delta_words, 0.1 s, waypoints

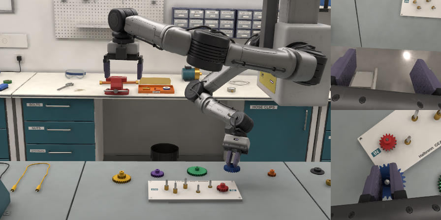R 274 651 1495, -27 75 -61, -91 0 41, 16. L -129 280 1334, 0 100 0, 100 0 -7, 94. Camera 746, 1 29 96, 100 -2 0

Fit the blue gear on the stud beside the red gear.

R left 59 up 4 near 38 cw 6 close 16 L right 0
